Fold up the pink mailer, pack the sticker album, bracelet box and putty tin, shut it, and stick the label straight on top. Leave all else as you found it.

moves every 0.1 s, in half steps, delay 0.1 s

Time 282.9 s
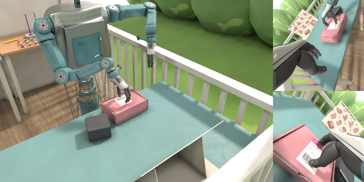C533 R478693525503600498567497426056t515511625i521582625m504583625e390665546 L520670592500600500495500600040t515481624i521425625m504426625e523606686

R498522501
hold
R498512501
Rt501500500
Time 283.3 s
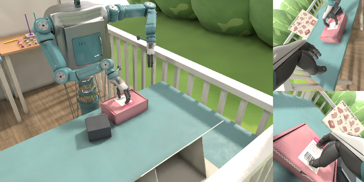C533 R478694526503600498567497426056t514511624i521582625m504583625e389666547 L520670592500600500495500600040t515481624i521425625m504426625e523606686

hold
R498506501
R498488501t501501500m500499501
R492468498
R476448491500496500500m500499500e490490474
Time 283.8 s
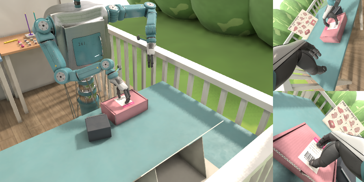C533 R478694526502600498567497426056t515511624i521582625m504583625e389666547 L520671592500600500495500600040t515481624i521425625m504426625e523606686

R451446482500490500500e460486447
R417460471500484500500e425496446
R391472463501478502500m500501500e399504456
R380476460502476503500e383498461
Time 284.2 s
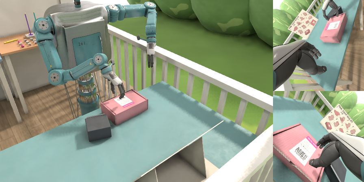C533 R467684522503600497572496431055t515512624i521582625m504582625e381664538 L520671592500600500495500600040t515481624i521425625m504426625e523606686

R378476459502476503500
R377478458501476502500t500499500
R377478458501476502500
R375478459502474503500
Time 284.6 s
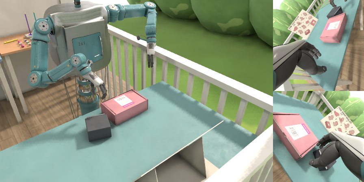C533 R441678514502600498583497444056t515512624i521582625m504582625e354662531 L520671592500600500495500600040t515481624i521425625m504426625e523606686

R375478459502474503500
R377478458503476501500
R386478462503478501500
R409482469501482502500e410426512
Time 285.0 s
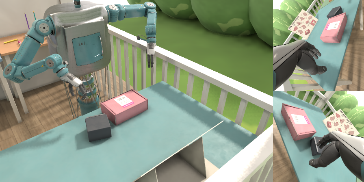C533 R415674505501600499592499461056t515511624i521582625m504582625e325648529 L520671592500600500495500600040t515481624i521425625m504426625e523606686

R437486478501488502500
R471494489501494502500
hold
hold
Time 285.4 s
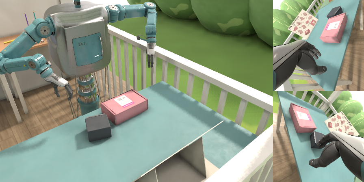C533 R401671500501600500595499470056t515511624i521582625m504582625e311636531 L520670592500600500495500600040t515481624i521425625m504426625e523606686

R500500500
hold
hold
hold
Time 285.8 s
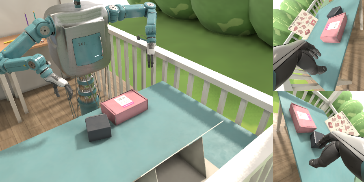C533 R400671500500600500595500470056t515511624i521582625m504582625e311636531 L520670592500600500495500600040t515481624i521425625m504426625e523606686

hold
hold
hold
hold
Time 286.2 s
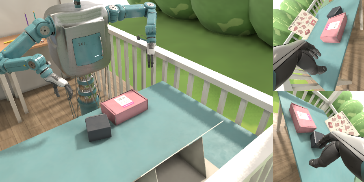C533 R400671500500600500595500470056t515511624i521582625m504582625e311636531 L520671592500600500495500600040t515481624i521425625m504426625e523606686

done
